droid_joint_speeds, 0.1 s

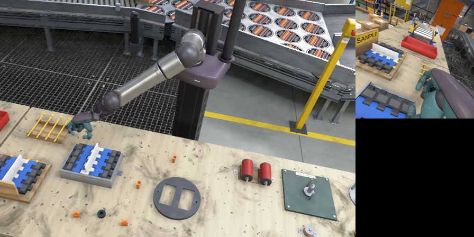R joints -17 70 -49 81 24 13 66, 682 -226 115, 32 -2 -95, 22 -97 9, 21, tips 17 21 107, 17 70 108, 7 43 74, -10 40 66, -21 39 59. Torso joints 817. Base. Camera 1389 470 1163, -68 -25 -68, -44 89 11

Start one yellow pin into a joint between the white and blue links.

[0.52, 0.07, 0.17, -0.03, -0.19, -0.44, -0.37, 0.86, -0.008, -0.031, -0.004, -0.001, -0.013, -0.004, 0.000, 0.000, 0.000, 0.000, 0.000, 0.000, 0.000, 0.000, 0.000, 0.000, 0.000, 0.000, 0.00]
